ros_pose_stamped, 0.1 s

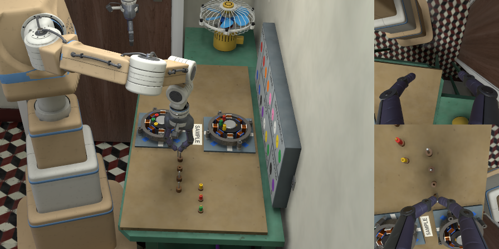R 379 -336 924, 0 0 -100, -89 46 0, 1, tips 0 -7 147, 0 10 146. L 342 271 987, 0 0 -100, 12 99 0, 89, tips 0 53 146, 0 -52 147. Base. Camera 61 -1450 2049, 22 72 -66, 96 -27 3
right_pose: {position: {x: 0.3794, y: -0.3357, z: 0.9236}, orientation: {x: -0.521, y: 0.853, z: 0.000, w: 0.001}}
right_gripper: {position: 0.0009}
right_thumb: {thumb_x: 0.0000, thumb_y: -0.0073, thumb_z: 0.1465}
right_index: {index_x: 0.0000, index_y: 0.0102, index_z: 0.1465}
left_pose: {position: {x: 0.3415, y: 0.2710, z: 0.9865}, orientation: {x: 0.060, y: 0.998, z: 0.000, w: 0.001}}
left_gripper: {position: 0.0891}
left_thumb: {thumb_x: 0.0000, thumb_y: 0.0532, thumb_z: 0.1464}
left_index: {index_x: 0.0000, index_y: -0.0524, index_z: 0.1469}
base: {forward: 0.0000, left: 0.0000, turn_left: 0.000}

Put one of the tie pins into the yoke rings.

right_pose: {position: {x: 0.3783, y: -0.3013, z: 0.9363}, orientation: {x: -0.588, y: 0.809, z: 0.000, w: -0.001}}
right_gripper: {position: 0.0000}
right_thumb: {thumb_x: 0.0000, thumb_y: -0.0023, thumb_z: 0.1440}
right_index: {index_x: 0.0000, index_y: 0.0016, index_z: 0.1431}
left_pose: {position: {x: 0.3417, y: 0.2714, z: 0.9863}, orientation: {x: 0.060, y: 0.998, z: -0.001, w: 0.001}}
left_gripper: {position: 0.0889}
left_thumb: {thumb_x: 0.0000, thumb_y: 0.0542, thumb_z: 0.1462}
left_index: {index_x: 0.0000, index_y: -0.0521, index_z: 0.1470}
